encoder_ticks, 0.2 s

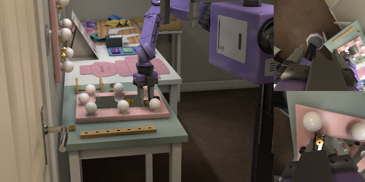R joints 119 70 35 131 -80 -74 -19, 360 -274 51, 0 0 -100, 99 15 0, 35. L joints 154 40 59 99 94 123 -146, 420 180 453, 0 0 -100, 46 -89 0, 94. Torso joints 766. Base. Camera 968 1364 662, -31 -90 -31, -94 33 -2
3398,2842,2450,3535,1136,1203,1832,35,3798,2504,2715,3171,3121,3443,386,94,766,0,0,2048

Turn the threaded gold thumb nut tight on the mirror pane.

3379,2855,2470,3538,1127,1193,1393,35,3799,2504,2715,3171,3121,3444,386,94,766,0,0,2048
